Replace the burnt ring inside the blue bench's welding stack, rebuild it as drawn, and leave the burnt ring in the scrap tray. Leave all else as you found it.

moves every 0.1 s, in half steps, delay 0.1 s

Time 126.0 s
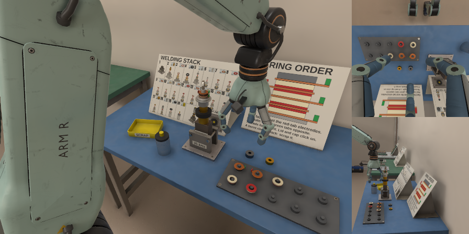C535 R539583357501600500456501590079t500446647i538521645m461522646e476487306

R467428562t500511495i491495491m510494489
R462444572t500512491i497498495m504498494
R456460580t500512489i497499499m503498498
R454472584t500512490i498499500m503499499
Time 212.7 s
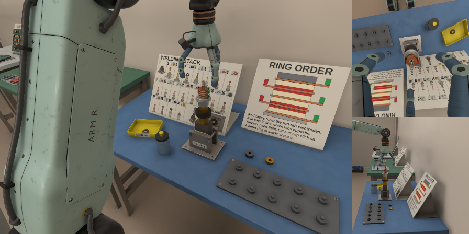C535 R517560397500600501469499595116t500433647i557533647m443533647e477493319

R573494474498496500500t500505500i490494500m510494500
R592510467498494500500t500506500i490494500m510494500
R598522463500494500500t500508500i490494500m510494500
R598530463500494500500t500509500i490494500m510494500
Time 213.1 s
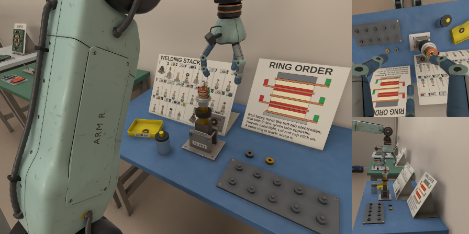C535 R535560391500600500465500594093t500440647i545526647m456526647e482494320

R586550466500494498500t500509500i490494500m510494500
R574572472500494498500t500509500i490494500m511494500
R551590481500494498500t500508500i490494500m510495500
R531602490500494498500t500511500i495497500m505497500
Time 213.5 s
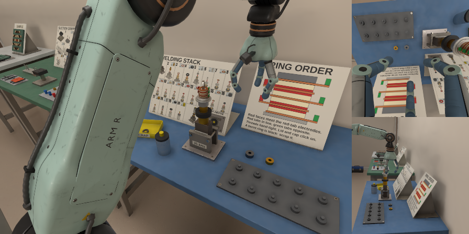C535 R552572384499600500461499592067t500452647i533519647m467519647e491499322

R514610495t500512500i496498500m503498500
R506610496500498498500t500512500
R504608498500496498500t500502499i494497499m505497499
R502610498500496500500t500504500i499499500m501500500
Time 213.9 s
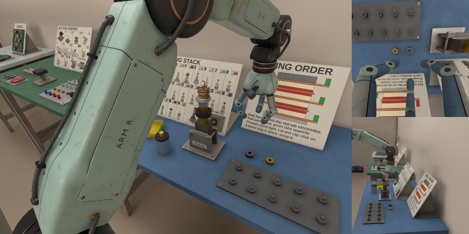C535 R556599383500600500458500591050t500465647i528516647m472516647e497505326

R502608500500496500500
R504604500
R502596498i501501500
R502586498500498498500
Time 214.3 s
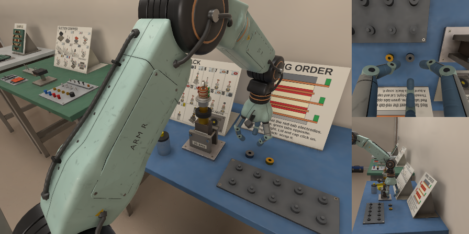C535 R556620382500600500456500590047t500468647i527515647m473516647e502511331

R500562500
R500538500
R500518500
hold
